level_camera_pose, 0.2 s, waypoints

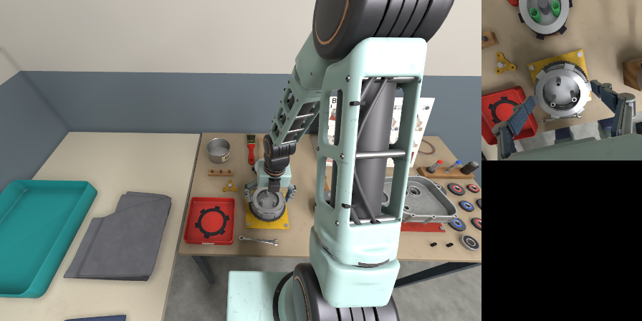R 99 670 372, 0 100 0, 100 0 -2, 126. Base. Camera 753, 0 77 63, 100 0 0
R525668343500600500600500498126 B500500500

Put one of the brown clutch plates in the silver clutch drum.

R525670343500600500600500497118
